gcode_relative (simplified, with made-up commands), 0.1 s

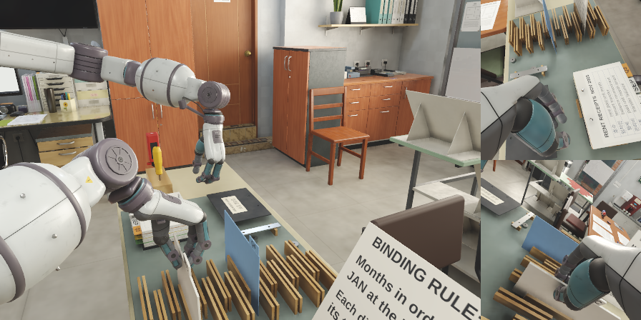R 641 1 926, 1 -1 -100, 94 34 0, 0, tips 21 49 153, 33 67 154, 9 67 154. L 637 441 931, -43 29 -86, -47 73 49, 18, tips 21 -39 153, 30 -77 154, 6 -77 155. Base. Camera 751 -590 1351, 2 94 -34, 100 -2 -2

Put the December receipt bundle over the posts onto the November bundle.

T1 G91 G1 X0.0 Y0.0 Z7.1
